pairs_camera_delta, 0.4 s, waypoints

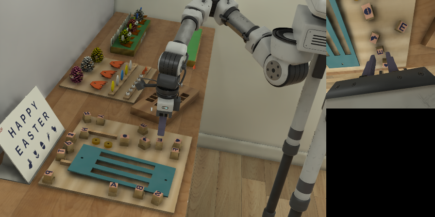R -5 63 1515, -13 87 48, 4 -48 88, 30. Base. Camera 1661, 13 -87 -48

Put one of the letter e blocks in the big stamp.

position x=-6 y=+37 z=+18 rotation rx=-0.4 ry=+0.9 rz=+0.5 | base forward=+0 left=+0 turn_left=+0.0
